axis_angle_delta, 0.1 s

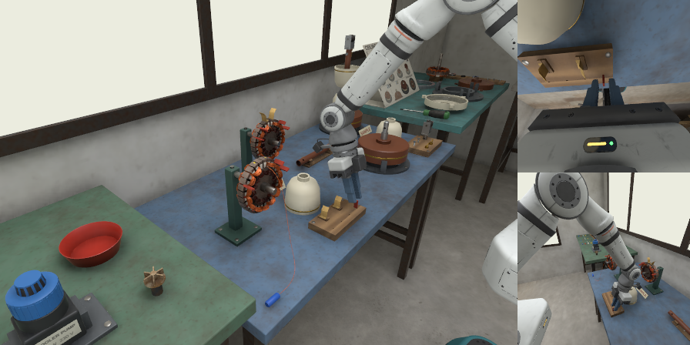R 496 173 784, -33 -7 -94, 21 -98 0, 18. Base. Camera 9 817 1267, 73 -50 -47, -57 -82 -2

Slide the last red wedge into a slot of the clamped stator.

position: 0.0 0.0 -1.0; rotation: -0.93 0.37 0.06 0.2
